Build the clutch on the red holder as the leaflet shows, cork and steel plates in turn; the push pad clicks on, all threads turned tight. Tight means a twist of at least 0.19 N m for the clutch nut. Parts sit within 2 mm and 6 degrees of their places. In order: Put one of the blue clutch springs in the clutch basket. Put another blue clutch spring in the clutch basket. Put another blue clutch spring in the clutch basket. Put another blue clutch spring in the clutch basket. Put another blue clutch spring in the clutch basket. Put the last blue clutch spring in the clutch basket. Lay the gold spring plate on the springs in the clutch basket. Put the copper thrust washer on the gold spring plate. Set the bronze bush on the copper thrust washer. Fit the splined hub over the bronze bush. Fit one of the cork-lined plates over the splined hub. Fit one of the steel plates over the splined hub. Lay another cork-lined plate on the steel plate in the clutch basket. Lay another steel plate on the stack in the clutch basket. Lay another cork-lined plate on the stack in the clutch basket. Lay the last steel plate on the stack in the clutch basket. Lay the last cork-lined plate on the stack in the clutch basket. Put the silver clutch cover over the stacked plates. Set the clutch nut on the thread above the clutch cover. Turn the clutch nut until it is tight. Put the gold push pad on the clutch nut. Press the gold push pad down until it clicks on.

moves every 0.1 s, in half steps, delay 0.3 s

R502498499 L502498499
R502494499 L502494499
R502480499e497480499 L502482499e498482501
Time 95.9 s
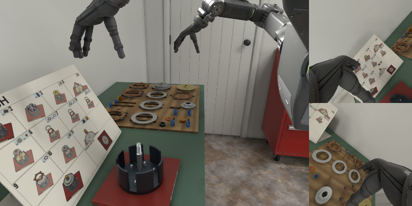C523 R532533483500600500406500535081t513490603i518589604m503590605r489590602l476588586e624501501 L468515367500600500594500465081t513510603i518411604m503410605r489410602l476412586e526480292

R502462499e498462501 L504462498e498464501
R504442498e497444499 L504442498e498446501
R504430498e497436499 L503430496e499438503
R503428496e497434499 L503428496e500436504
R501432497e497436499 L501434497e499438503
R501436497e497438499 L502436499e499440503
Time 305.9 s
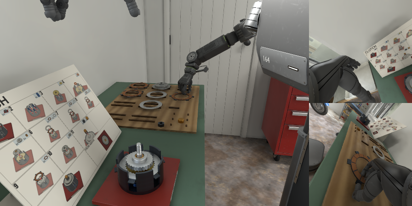C523 R538598520500600500438500421013t514521590i514557591m505536560r492534554l482533548e607516513 L479495325500600500600500506081t513510603i518411604m503410605r489410602l476412586e563459280

Rr500501499l500501499
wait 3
R502498500
R502494500
R502488500
R502480500
R504476498
R504472498
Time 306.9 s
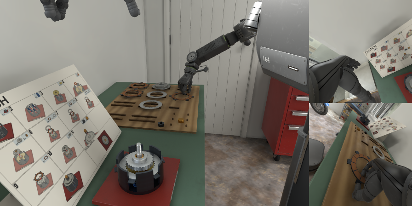C523 R538598520500600500438500421013t514521590i515557591m505536558r492534551l482534546e607516513 L479495325500600500600500506081t513510603i518411604m503410605r489410602l476412586e563459280

R502468498t500504499i500494498m500500499r500500499
R502472498i500493498m500501498
R502476498t500505499i501492497r499501498l500500499
Rt501506498i502491496m500501498
Rt501506498i501494498m500500498r500501498l500501498
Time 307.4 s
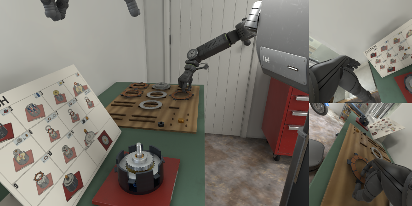C523 R538594521500600500438500421013t514522590i514557592m505536557r492534551l482534546e609515513 L479495325500600500600500506081t513510603i518411604m503410605r489410602l476412586e563459280

Rt501505499i501496500r500501498
Rt500499502i499501503m500499508r500498507l500499506
Rt500500502i500499503
Rt500502502i500498502r500499506
Rt499504501i500496501
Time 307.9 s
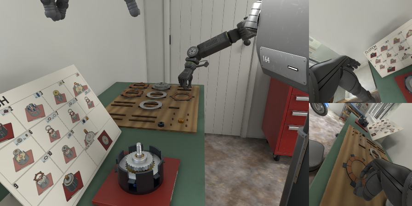C523 R538591520500600500438500421002t515528588i516548588m505537554r492536549l482535544e610514513 L479495325500600500600500506081t513510603i518411604m503410605r489410602l476412586e563459280

Rt499505500i500495500
R502496498t500505500
R502492498
R502484496500498500500
R502474496500496500500t501502498i501496498m500500499r500500498l501500499
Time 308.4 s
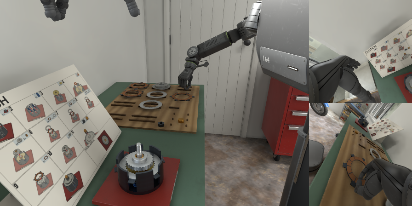C523 R538591520500600500438500421000t514532591i516545592m505536562r492534556l482533550e610514513 L479495325500600500600500506081t513510603i518411604m503410605r489410602l476412586e563459280

R502468494m500500497l501500498
R502468494500496500500r500500497
R504476494500496500500m500500497l500500498
R502484496r500500498l500500498
Rt500503499m500500498r500501498
